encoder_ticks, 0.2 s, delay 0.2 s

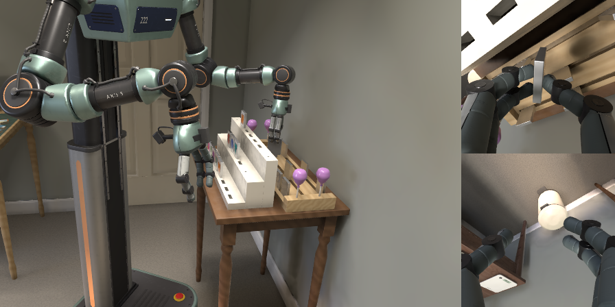R joints -8 32 120 30 -96 -74, 411 -338 265, 21 0 -98, 0 100 0, 56, tips 0 -37 145, 12 36 146, -12 36 146. L joints 6 16 94 24 -99 -91, 450 301 186, 0 -13 -99, 5 99 -13, 5, tips 0 12 145, 12 -10 147, -12 -10 146. Torso joints 928. Base. Camera 692 -994 630, -28 89 -37, 94 33 6
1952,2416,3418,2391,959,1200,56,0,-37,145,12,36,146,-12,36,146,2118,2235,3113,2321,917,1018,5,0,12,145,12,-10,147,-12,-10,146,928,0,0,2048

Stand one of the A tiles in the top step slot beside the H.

1953,2415,3418,2390,958,1200,57,0,-37,145,12,37,146,-12,37,146,2063,2307,3286,2375,885,1601,0,0,1,140,12,-2,144,-12,-3,143,928,0,0,2048
